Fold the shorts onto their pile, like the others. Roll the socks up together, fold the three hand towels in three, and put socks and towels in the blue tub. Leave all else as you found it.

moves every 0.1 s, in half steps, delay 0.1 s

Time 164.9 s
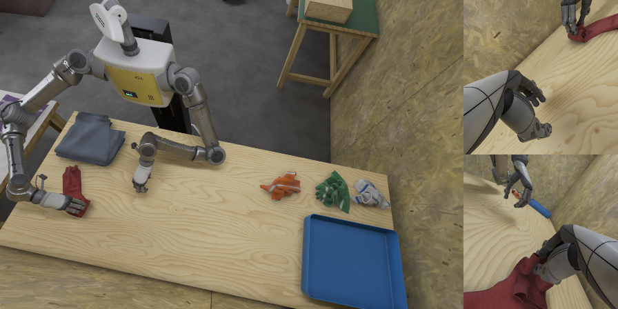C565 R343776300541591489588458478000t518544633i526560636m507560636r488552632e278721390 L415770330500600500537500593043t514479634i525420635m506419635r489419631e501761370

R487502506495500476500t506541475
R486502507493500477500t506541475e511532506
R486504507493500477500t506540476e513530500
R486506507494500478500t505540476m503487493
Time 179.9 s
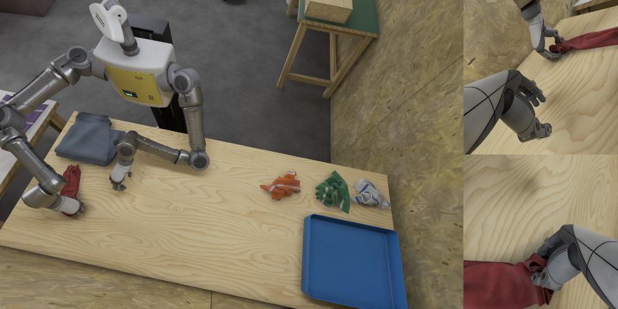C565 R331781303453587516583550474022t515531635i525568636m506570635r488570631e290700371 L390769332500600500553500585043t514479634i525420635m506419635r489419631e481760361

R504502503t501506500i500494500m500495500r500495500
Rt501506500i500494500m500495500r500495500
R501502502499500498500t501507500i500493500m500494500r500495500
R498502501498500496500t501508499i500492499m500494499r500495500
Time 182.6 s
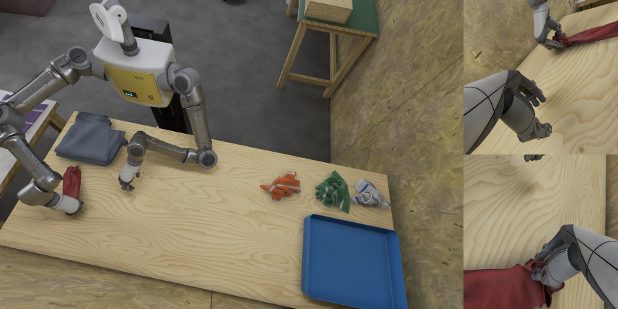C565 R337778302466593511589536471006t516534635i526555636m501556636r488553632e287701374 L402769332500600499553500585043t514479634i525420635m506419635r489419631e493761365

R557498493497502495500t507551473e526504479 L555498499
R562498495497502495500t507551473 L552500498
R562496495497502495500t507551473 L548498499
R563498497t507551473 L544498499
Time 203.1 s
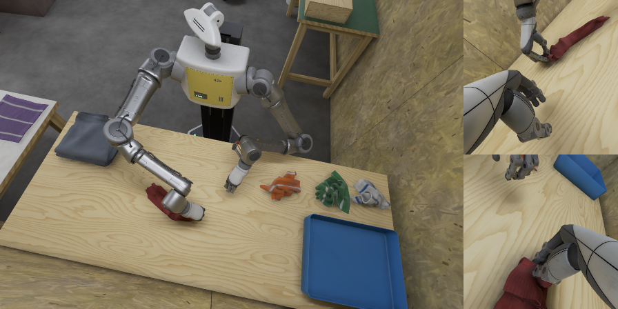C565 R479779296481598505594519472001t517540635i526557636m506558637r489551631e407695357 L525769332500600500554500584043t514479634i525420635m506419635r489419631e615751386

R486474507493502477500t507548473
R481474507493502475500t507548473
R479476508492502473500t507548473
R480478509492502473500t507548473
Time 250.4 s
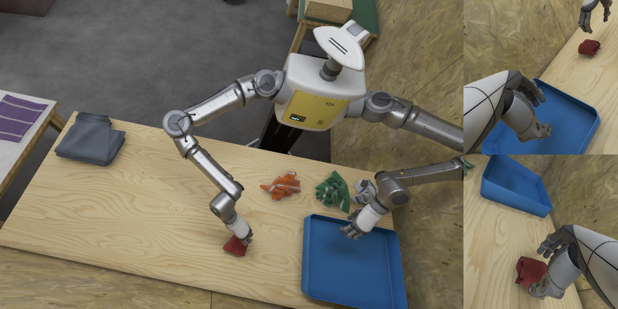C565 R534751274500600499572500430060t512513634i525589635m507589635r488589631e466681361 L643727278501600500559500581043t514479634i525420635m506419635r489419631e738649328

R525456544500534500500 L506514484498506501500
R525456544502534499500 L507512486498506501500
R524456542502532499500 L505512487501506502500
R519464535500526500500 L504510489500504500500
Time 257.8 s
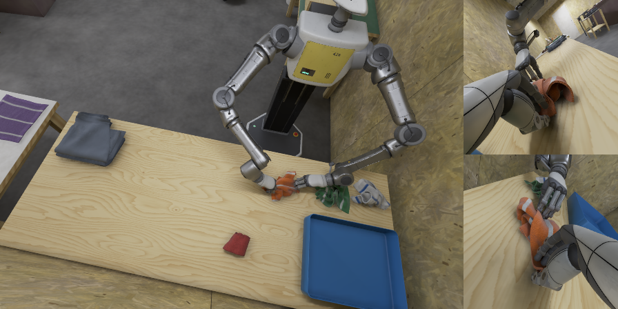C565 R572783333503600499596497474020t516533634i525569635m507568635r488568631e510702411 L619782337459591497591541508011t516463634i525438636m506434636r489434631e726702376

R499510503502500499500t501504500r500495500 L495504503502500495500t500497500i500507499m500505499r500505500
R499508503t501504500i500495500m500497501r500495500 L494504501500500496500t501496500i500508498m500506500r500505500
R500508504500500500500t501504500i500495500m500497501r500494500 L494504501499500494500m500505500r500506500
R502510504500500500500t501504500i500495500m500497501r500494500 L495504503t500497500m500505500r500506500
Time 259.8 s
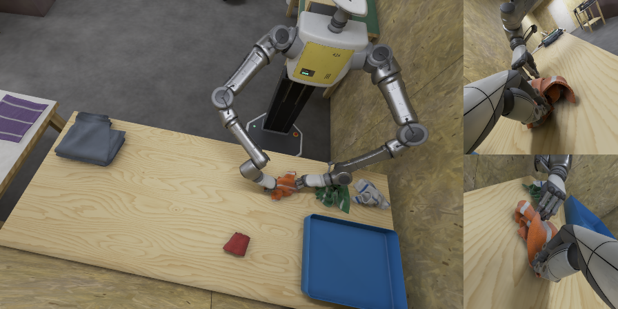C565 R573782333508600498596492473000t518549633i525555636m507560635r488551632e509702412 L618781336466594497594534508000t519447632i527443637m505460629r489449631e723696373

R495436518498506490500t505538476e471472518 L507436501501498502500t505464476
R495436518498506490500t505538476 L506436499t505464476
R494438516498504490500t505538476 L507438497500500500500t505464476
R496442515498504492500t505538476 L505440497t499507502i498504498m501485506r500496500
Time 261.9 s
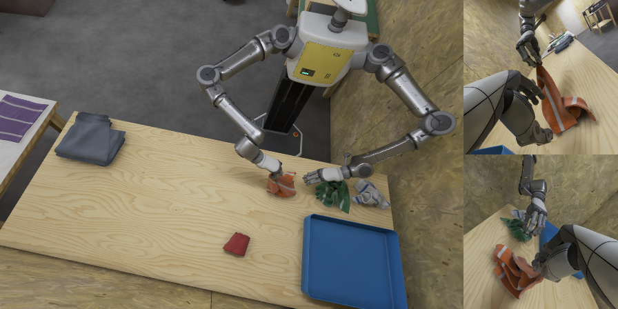C565 R573740338527596489589471466000t518549632i525555636m507560635r488551632e493685424 L625754335462592494591539513060t512488633i526411636m506413635r489415631e737679376

R505422497496502491500t505537477i493474486e496472500 L518486505498496505500t500499500
R506422499496502491500t505537477 L516486506498496505500
R506422499496504491500t505537476 L514486507498498505500t500499500i500501500
R505422497496506491500t505537476 L512486507498498505500
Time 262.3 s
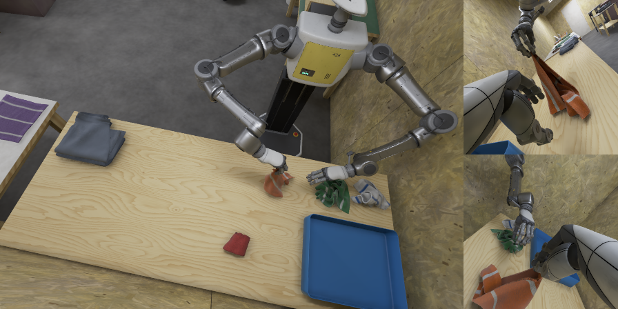C565 R574723337533593486587465465000t518549632i526555636m507560635r488551632e491679426 L629752336458591492589542517060t512488634i525411635m506411635r489411631e742681380

R505422497496506491500t505537477 L513486509500498504500
R505422497496506491500t505537477e498474501 L513484509500498504500
R505424497496506491500t505537477e498474501 L513486509500498504500
R505424497496504491500t505537477e501476497 L511484510498498505500
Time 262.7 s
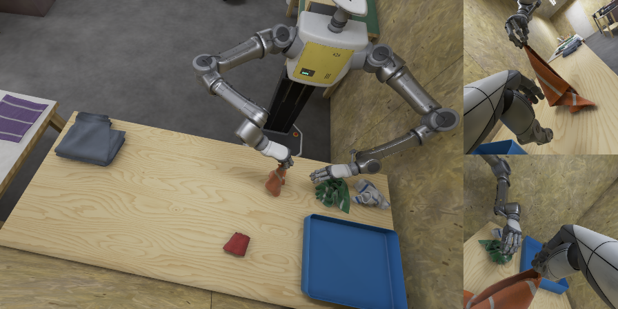C565 R575707336538591482583458463000t518549632i526555636m507560635r488551632e489673427 L632749337455589491587545518059t512487634i525412636m506411635r489411631e746682384

R505422497496504491500t505537476e502476495 L510486513498498505500
R505424497496506491500t505537476 L510484513498498505500
R504438500t505537476 L508488512500500504500
R503454501497502495500t505537477 L504490509
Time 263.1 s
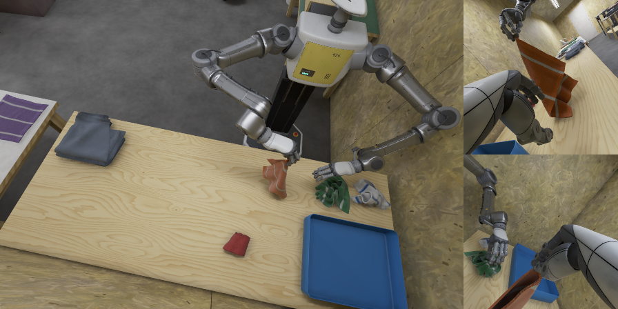C565 R576691335543588478578452461000t518549632i526555636m507560635r488551632e489667428 L634746339452587489585549518059t512487634i525412636m506411635r489411631e750684387

R503476501498502496500t505537477 L503494505501500502500
Rt505537477
Rt505537476
Rt505537476
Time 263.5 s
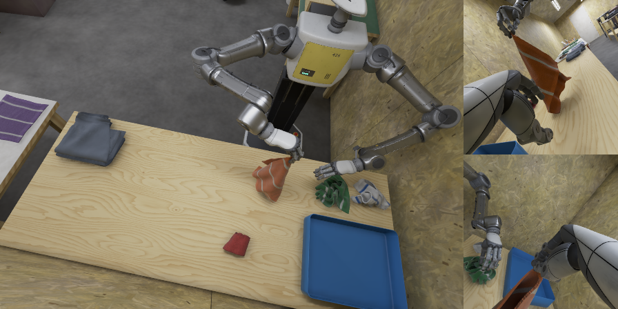C565 R577685334544586476577450460000t518549632i526555636m507560635r488551632e489665428 L634745340451587490585550519059t512487634i525412636m506411635r489411631e752684388

Rt505537477
Rt505537477
Rt505537477
Rt505537476
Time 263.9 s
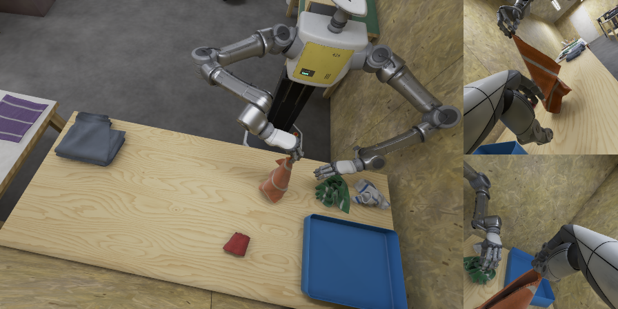C565 R577685334545586476577450460000t518549632i526555636m507560635r488551632e489665428 L634745340451587490585550519059t512487634i525412636m506411635r489411631e752684388

Rt505537476
R500498504t505537477
Rt505537477
Rt505537477
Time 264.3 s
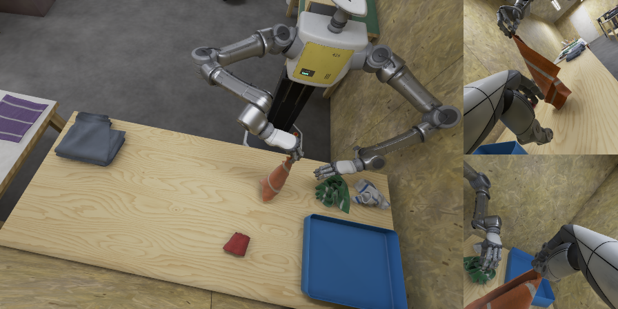C565 R577685334545586476577450460000t518549632i526555636m507560635r488551632e489665428 L634745340451587490585550519059t512487634i525412636m506411635r489411631e752684388

Rt505537476
Rt505537476
Rt505537477
Rt505537477
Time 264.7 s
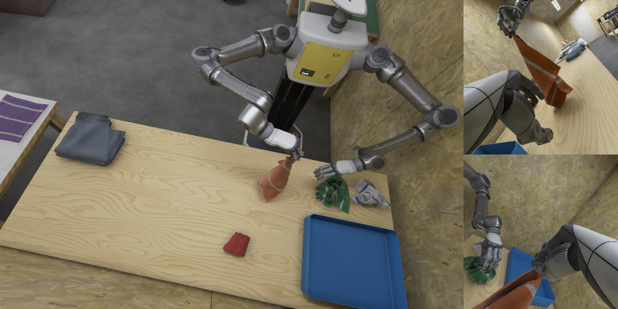C565 R577685334545586476577450460000t518549632i526555636m507560635r488551632e489665428 L634745340451587490585550519059t512487634i525412636m506411635r489411631e752684388

Rt505537477
Rt505537476
Rt505537476
Rt505537477
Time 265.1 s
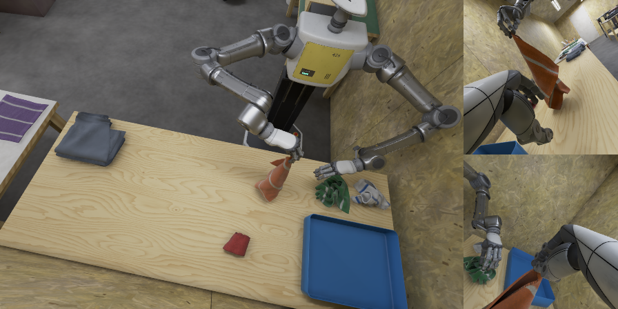C565 R577685334545586476577450460000t518549632i526555636m507560635r488551632e489665428 L634745340451587490585550519059t512487634i525412636m506411635r489411631e752684388

Rt505537477
Rt505537477
Rt505537476
Rt505537476
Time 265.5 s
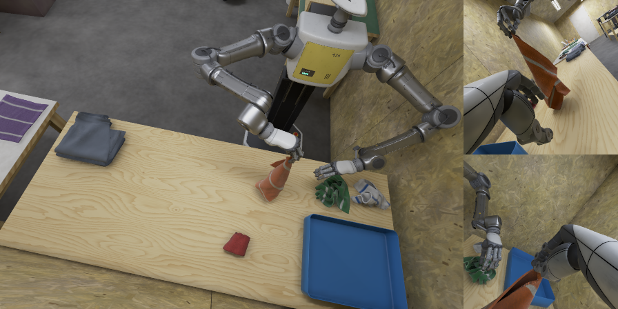C565 R577685334545586476577450460000t518549632i526555636m507560635r488551632e489665428 L634745340451587490585550519059t512487634i525412636m506411635r489411631e752684388

Rt505537477
Rt505537477
Rt505537477
Rt505537476
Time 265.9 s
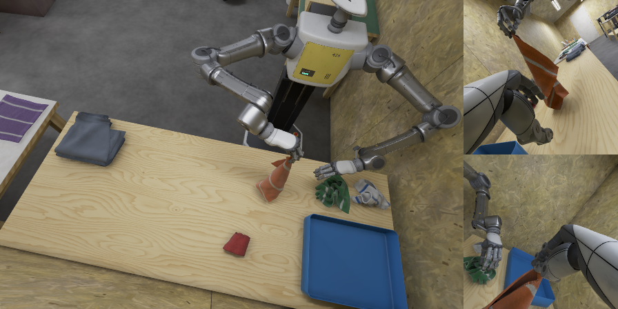C565 R577685334545586476577450460000t518549632i526555636m507560635r488551632e489665428 L634745340451587490585550519059t512487634i525412636m506411635r489411631e752684388

Rt505537476
Rt505537477
Rt505537477
Rt505537477
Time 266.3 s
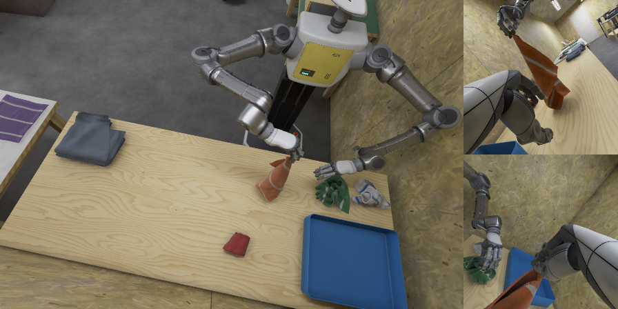C565 R577685334545586476577450460000t518549632i526555636m507560635r488551632e489665428 L634745340451587490585550519059t512487634i525412636m506411635r489411631e752684388

Rt505537476
Rt505537476
Rt505537477
Rt505537477
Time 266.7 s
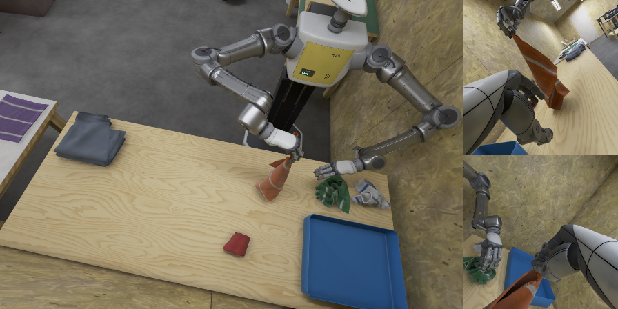C565 R577685334545586476577450460000t518549632i526555636m507560635r488551632e489665428 L634745340451587490585550519059t512487634i525412636m506411635r489411631e752684388

Rt505537477
Rt505537476
Rt505537476
Rt505537477
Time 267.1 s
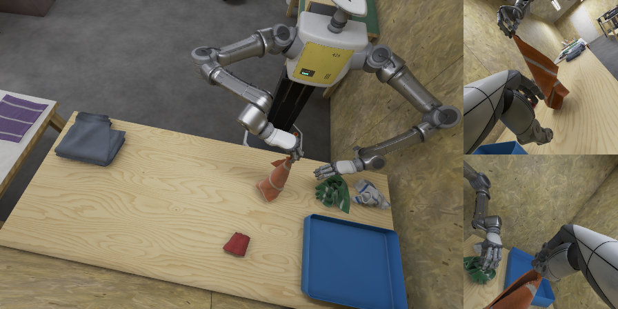C565 R577685334545586476577450460000t518549632i526555636m507560635r488551632e489665428 L634745340451587490585550519059t512487634i525412636m506411635r489411631e752684388

Rt505537477
Rt505537477
Rt505537476
Rt505537476
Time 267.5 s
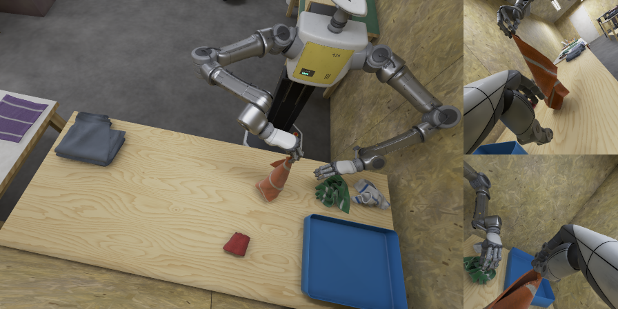C565 R577685334545586476577450460000t518549632i526555636m507560635r488551632e489665428 L634745340451587490585550519059t512487634i525412636m506411635r489411631e752684388

Rt505537477
Rt505537477
Rt505537477
R499502503t505537476 L499498503
R490514502t505537476 L498494501499500498500
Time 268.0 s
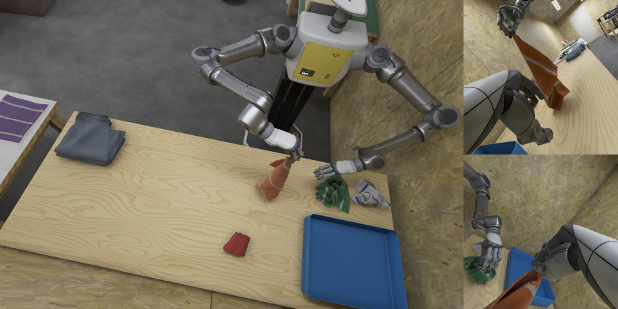C565 R577685334545586476577450460000t518549632i526555636m507560635r488551632e489665428 L634745340451587490585550519059t512487634i525412636m506411635r489411631e752684388

R480528505501500502500t505537477 L496490502500500496500
R466546507t505537477 L492486502501500493500
R457558507501500502500t505537477e490528516 L486484504502500490500
R452564507t505537476 L482484504502500490500
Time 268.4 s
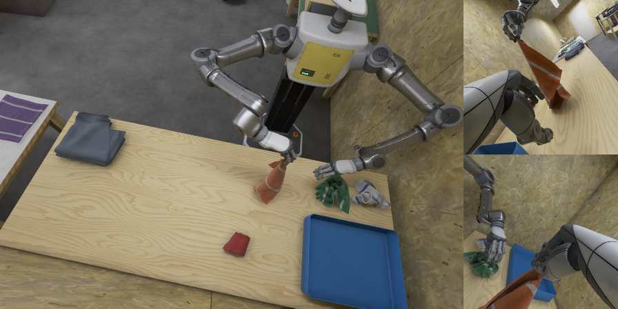C565 R572693335544587477577450460000t518549632i526555636m507560635r488551632e487668430 L633743339454588490586547519059t512487634i525412636m506411635r489411631e750681387

R451562510501500502500t505537476 L480484505502500490500
R451562510502500504500t505537477 L477486507502500490500
R451560510t505537477 L474488506501500488500
R450560510t505537477 L472492506502500490500
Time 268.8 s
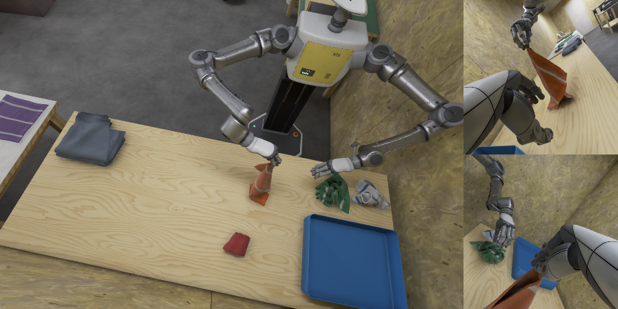C565 R561706336543588477578452460000t518549632i526555636m507560635r488551632e485675435 L629740340461592492590540520059t512487634i525412636m506411635r489411631e746673382

R450560510504500503500t505537477e496528515 L472492506502500490500
R450558510t505537476e498522510 L470494507502498490500
R450558510502500504500t505537476 L467496509500498491500
R448558511502500504500t505537477 L463498511500498491500
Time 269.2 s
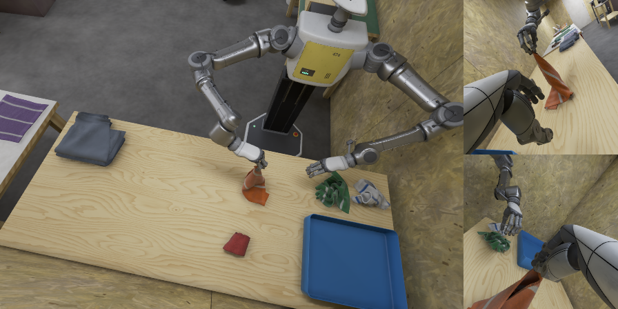C565 R550720338542588479578453459000t518549632i526555636m507560635r488551632e483681440 L623740341468594493592533521059t512487634i525412636m506411635r489411631e739667377

R449556513502500504500t505537477 L457496511503498492500
R449556513502500504500t505537477 L452498511503498492500
R448556511502500504500t505537477 L449498513501498493500
R446556512502500504500t505537477e503520505 L447498514501498493500
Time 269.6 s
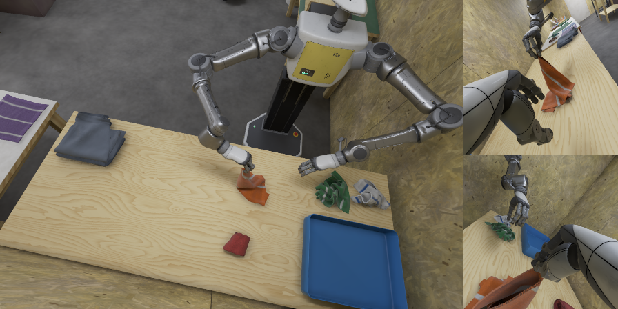C565 R537734341539590480579456458000t518549632i526555636m507560635r488551632e483689444 L612740343474596494594526523059t512487634i525412636m506411635r489411631e727664371

R446554512502500504500t505537477 L445498515500500491500
R444552513503500505500t505537477 L441496515500500491500
R444552513t505537477 L439496516503498492500e423478477
R444550513502500504500t505537477 L441498515503498492500e417476479
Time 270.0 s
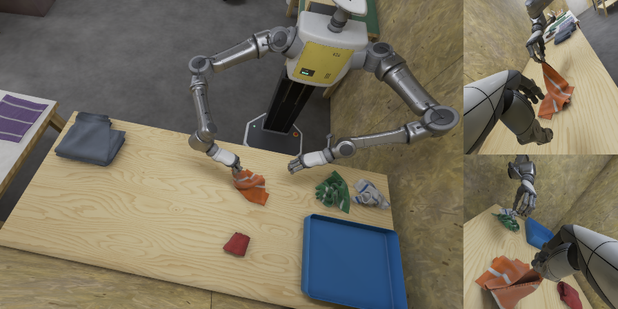C565 R526744343538591481580458458000t518549632i526555636m507560635r488551632e483692445 L601740346480598495595521524059t512487634i525412636m506411635r489411631e717662367

R442548514503500505500t505537477 L439500516502498490500
R442546514t505537477 L437502516502498490500
R441548515503502505500t505537477 L437506516502498490500
R441544515503502505500t505537477 L434510515501496488500
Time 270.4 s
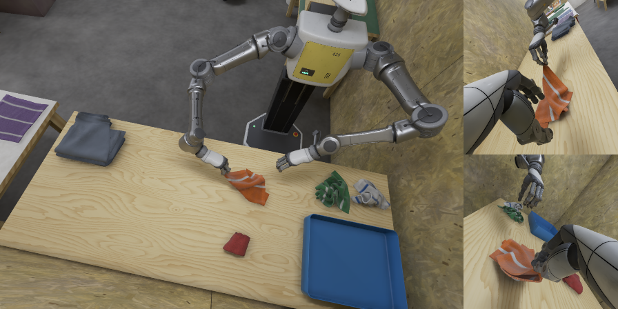C565 R513755345536592482581460458000t518549632i526555636m507560635r488551632e484696445 L587741349487599497596513525059t512487634i525412636m506411635r489411631e700657363

R441542515503500505500t505537477 L430514515501496488500
R437540516503500505500t505537477e514512473 L428518516502498490500
R441536516503500505500t505537477 L431520517502498490500
R455524512501500506500t505537477 L445518515500498491500
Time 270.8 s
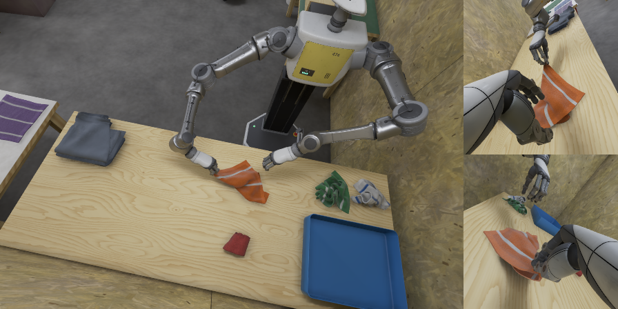C565 R499765348533593484582463456000t518549632i526555636m507560635r488551632e486700443 L572745352496600499596504528059t512487634i525412636m506411635r489411631e680654362

R469516510t505537477 L463512511501498493500
R487506506502500504500t505537477 L483504506
Rt505537477
Rt505537477
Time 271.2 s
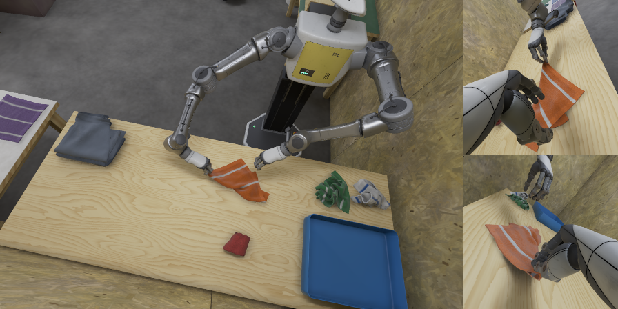C565 R493769349531594484583466456000t518549632i526555636m507560635r488551632e488701440 L565747353501600500596499529059t512487634i525412636m506411635r489411631e667652365

Rt505537477
R502496504t505537477
Rt505537477
Rt505537477 L504500503
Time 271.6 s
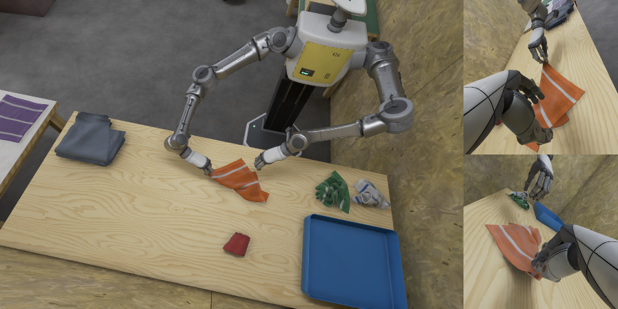C565 R493768350530594485583466456000t518549632i526555636m507560635r488551632e488701440 L565747353500600500596500529059t512487634i525412636m506411635r489411631e667652364

Rt505537477 L506500504
Rt505537477
Rt505537477
Rt505537477
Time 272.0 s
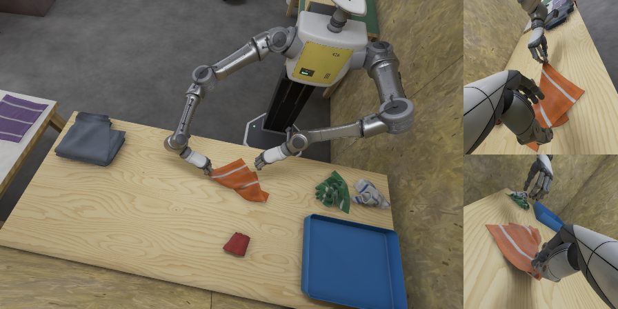C565 R493768350530594485583466456000t518549632i526555636m507560635r488551632e488701440 L565747353500600500596500529059t512487634i525412636m506411635r489411631e667653364

Rt505537477
Rt505537477 L494502505t501496500i500504500m500504500r500504500
Rt505537477 L481510511500498500500t501495500i500505500m500505500r500505500
Rt505537477 L465522519500494500500i500505500m500505500r500505500e461532505
Rt505537477 L448530526498490501500t501496500i500505500m500505500r500505500e449544509
